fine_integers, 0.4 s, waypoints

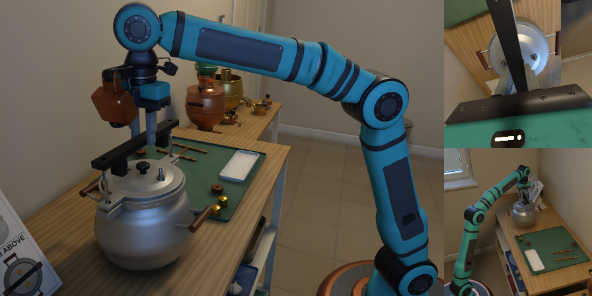R 747 346 293, 0 0 -100, -99 15 0, 28. Camera 414 994 601, 22 -88 -42, -97 -26 4
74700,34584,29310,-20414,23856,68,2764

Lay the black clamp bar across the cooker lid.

74749,34523,28313,-20409,23850,81,48
